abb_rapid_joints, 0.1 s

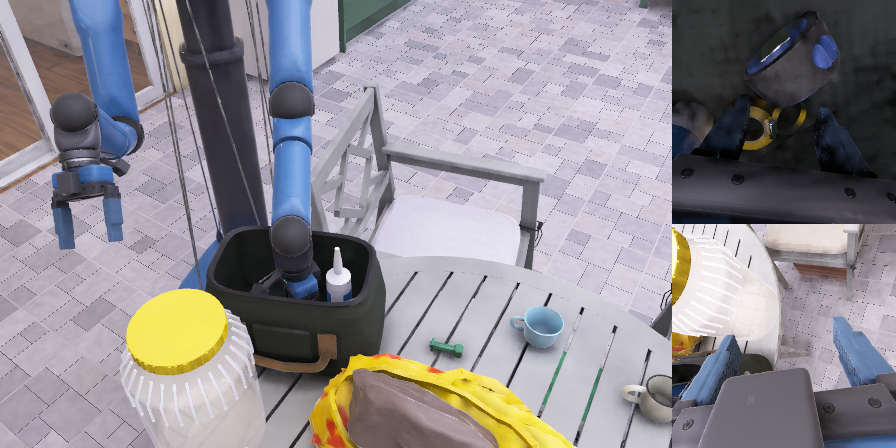R joints 0 19 117 0 -92 24, 635 -216 1084, 70 0 -72, -29 -91 -28, 94. L joints -8 44 36 0 -85 118, 636 135 823, -9 2 -100, -94 -34 8, 64. Torso joints 711. Camera 1444 107 1764, -74 10 -66, 17 99 -4
T_ROB_R: MoveAbsJ [0.0,18.7,117.1,0.0,-91.7,24.0], vmax, fine, tool0;
T_ROB_R: g_MoveTo 94.0;
T_ROB_L: MoveAbsJ [-8.3,43.7,36.0,-0.3,-85.1,118.5], vmax, fine, tool0;
T_ROB_L: g_MoveTo 63.7;
Set_torso [711.2];

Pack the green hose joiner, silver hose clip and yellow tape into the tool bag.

T_ROB_L: MoveAbsJ [-8.3,43.8,35.7,-0.3,-85.0,118.5], vmax, fine, tool0;
T_ROB_L: g_MoveTo 67.8;
